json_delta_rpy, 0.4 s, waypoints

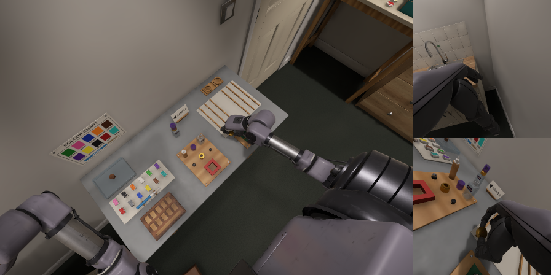R 360 -368 53, 0 -1 -100, 94 35 0, 10, tips 15 28 108, 22 61 110, 5 45 63, -12 42 56, -28 39 51. L 509 394 334, 40 14 -91, 12 -99 -10, 96, tips 15 12 123, 26 -105 124, 5 -106 125, -16 -106 122, -40 -102 103. Base. Camera 199 -40 887, 26 -26 -93, -71 -71 0

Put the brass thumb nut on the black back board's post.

{"right": {"position": {"x": -56.4, "y": -64.3, "z": -4.8}, "rotation": {"roll": 0.0, "pitch": 0.3, "yaw": 24.4}, "grip": 0.00, "thumb": {"thumb_x": 1.8, "thumb_y": 8.3, "thumb_z": -3.2}, "index": {"index_x": -1.0, "index_y": -9.7, "index_z": -4.7}, "middle": {"middle_x": 0.0, "middle_y": 0.1, "middle_z": 0.0}, "ring": {"ring_x": 0.2, "ring_y": -0.8, "ring_z": 0.5}, "little": {"little_x": 0.4, "little_y": -0.4, "little_z": 0.7}}, "left": {"position": {"x": 0.2, "y": 0.5, "z": 0.5}, "rotation": {"roll": 0.1, "pitch": -0.1, "yaw": 0.0}}, "base": {"forward": 0.2, "left": 0.0, "turn_left": 0.0}}
